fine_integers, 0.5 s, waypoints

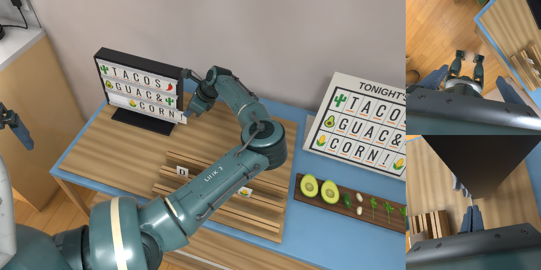R 502 -454 130, 26 37 -89, 82 -58 0, 1. L 289 -7 380, 0 0 -100, 0 -100 0, 110. Base. Camera -98 -272 832, 56 -23 -80, -30 -95 7
50169,-45380,12978,-25449,-13170,-6064,124,28856,-717,37958,31401,23,9,11000,0,0,0

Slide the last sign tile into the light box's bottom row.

51201,-43951,12913,-25368,-13204,-6175,24,28862,-724,37954,31400,22,7,11000,9,7,3
